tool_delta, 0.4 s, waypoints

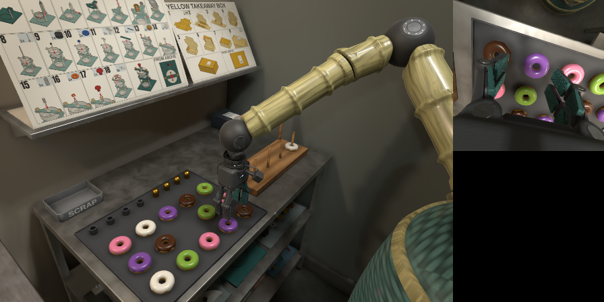R 37 564 669, 0 100 0, -64 0 -77, 74. Base. Camera 647, 2 49 87, 100 -4 0

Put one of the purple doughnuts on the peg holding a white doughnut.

R502517523500500499500 B499500499
